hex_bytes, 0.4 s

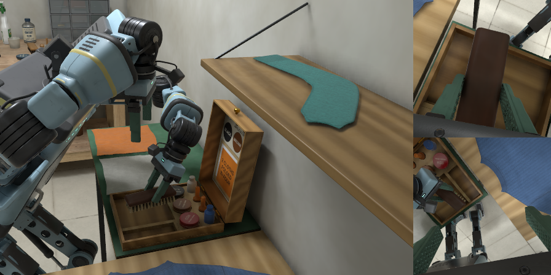R -127 400 856, 0 100 0, -7 0 -100, 110. L -118 683 994, -43 87 -24, -49 0 87, 47. Base. Camera 799, 3 44 90, 100 -6 0

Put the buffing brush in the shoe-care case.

8008008008008008000008C459F8D072D7FC97BA42800800800
